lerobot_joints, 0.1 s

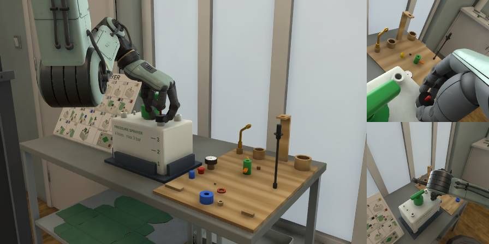R joints -96 5 105 -41 -112 101, 169 427 183, 5 17 -99, 96 -28 0, 23, tips 19 33 149, 31 75 150, 8 76 150, -13 51 68. Torso joints 813. Base. Camera 301 -458 385, -7 97 -24, 100 7 -1
{"j1.pos": -96.4, "j2.pos": 5.2, "j3.pos": 104.8, "j4.pos": -40.6, "j5.pos": -111.7, "j6.pos": 101.2, "grip.pos": 20, "thumb_x.pos": 18.5, "thumb_y.pos": 32.7, "thumb_z.pos": 148.8, "index_x.pos": 30.8, "index_y.pos": 74.7, "index_z.pos": 150.2, "middle_x.pos": 7.8, "middle_y.pos": 76.0, "middle_z.pos": 149.7, "ring_x.pos": -13.4, "ring_y.pos": 51.5, "ring_z.pos": 67.5, "t1.pos": 812.6, "forward.pos": 0.0, "left.pos": 0.0, "turn_left.pos": 0.0}

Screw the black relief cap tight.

{"j1.pos": -96.3, "j2.pos": 4.9, "j3.pos": 105.1, "j4.pos": -40.6, "j5.pos": -111.1, "j6.pos": 100.4, "grip.pos": 20, "thumb_x.pos": 18.5, "thumb_y.pos": 31.7, "thumb_z.pos": 148.8, "index_x.pos": 30.8, "index_y.pos": 75.7, "index_z.pos": 150.2, "middle_x.pos": 7.8, "middle_y.pos": 77.0, "middle_z.pos": 149.7, "ring_x.pos": -13.3, "ring_y.pos": 50.7, "ring_z.pos": 68.1, "t1.pos": 812.6, "forward.pos": 0.0, "left.pos": 0.0, "turn_left.pos": 0.0}
